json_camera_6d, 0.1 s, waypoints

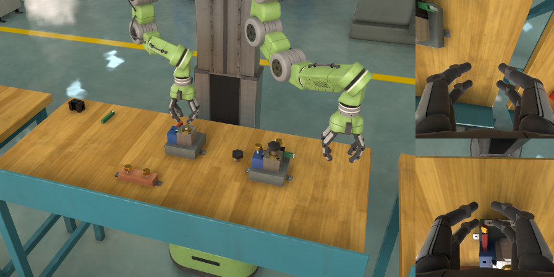R -91 -84 1743, 1 82 57, 96 15 -24, 22, tips 18 -19 146, 18 19 147, -18 22 147, -18 -19 147. L 400 47 1350, 1 82 57, 99 7 -13, 48, tips 19 32 147, 18 -32 147, -18 -32 147, -18 32 147. Base. Camera 991, -2 -82 -57
{"right": {"position": [-0.091, -0.084, 1.743], "rotation": [0.286, -0.548, 0.786, 0.958, 0.153, -0.242], "gripper": 0.022, "thumb": [0.018, -0.019, 0.146], "index": [0.018, 0.019, 0.147], "middle": [-0.018, 0.022, 0.147], "ring": [-0.018, -0.019, 0.147]}, "left": {"position": [0.400, 0.047, 1.350], "rotation": [0.146, -0.567, 0.811, 0.989, 0.072, -0.127], "gripper": 0.048, "thumb": [0.019, 0.032, 0.147], "index": [0.018, -0.032, 0.147], "middle": [-0.018, -0.032, 0.147], "ring": [-0.018, 0.032, 0.147]}, "base": [0.000, 0.000, 0.000]}

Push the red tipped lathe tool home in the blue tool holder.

{"right": {"position": [-0.072, -0.086, 1.757], "rotation": [0.292, -0.553, 0.781, 0.956, 0.151, -0.250], "gripper": 0.022, "thumb": [0.019, -0.019, 0.146], "index": [0.018, 0.019, 0.146], "middle": [-0.018, 0.020, 0.147], "ring": [-0.018, -0.019, 0.147]}, "left": {"position": [0.400, 0.047, 1.350], "rotation": [0.146, -0.567, 0.811, 0.989, 0.071, -0.128], "gripper": 0.048, "thumb": [0.019, 0.032, 0.147], "index": [0.018, -0.032, 0.147], "middle": [-0.018, -0.032, 0.147], "ring": [-0.018, 0.032, 0.147]}, "base": [0.001, 0.001, 0.000]}
